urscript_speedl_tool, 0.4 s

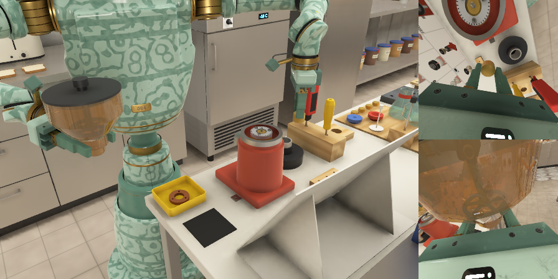R -219 294 530, 86 18 -48, -48 -1 -88, 52. L 232 370 811, 0 100 -1, 10 2 100, 31. Base. Camera 1374, -2 49 87, 100 3 0

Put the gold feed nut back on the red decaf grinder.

speedl(in_tool([0.000, 0.000, 0.000, 0.00, 0.00, 0.00]), a=5) # right
rq_move(159) # right
speedl(in_tool([0.198, -0.091, -0.017, 0.01, 0.00, -0.72]), a=5) # left
rq_move(207) # left
set_base([0.000, 0.000, 0.000])
